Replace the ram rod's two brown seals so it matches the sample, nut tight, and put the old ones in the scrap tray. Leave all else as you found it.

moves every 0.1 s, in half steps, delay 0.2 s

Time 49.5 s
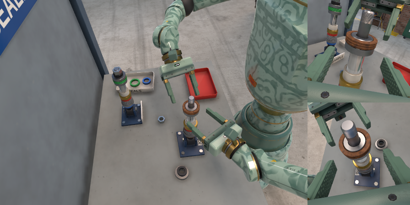C550 R511637362524567430405500467076e517606471 L516641352442505581581500558075e587590267

R516502461 L479500532
R513500471 L486500523
R508500485 L493498513
R503500494500500500460 L497498506498500500460
R500498500500500500460 L500498500498500500460
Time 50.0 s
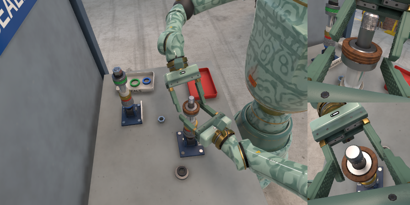C550 R514637354524567430405500467076e517606463 L512642358442505581581500558075e579592270

R500498502500500500460 L502498500500500500460
R502498502500500500490 L502500500500500500490
R502496502500500500490 L502498500500500500490
R502486502500500500490 L502498500500500500490
R500474500
R502460500
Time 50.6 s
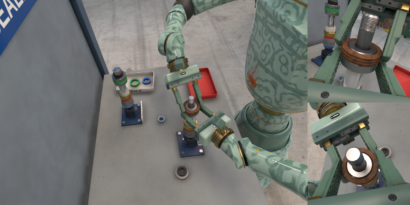C550 R514637354524567430405500468054e517606463 L512641358442505581581500558054e579592270

R502446502 L502508498
R500426504
R501428506 L502500500500500500521
R505446511500498500500
R508458525
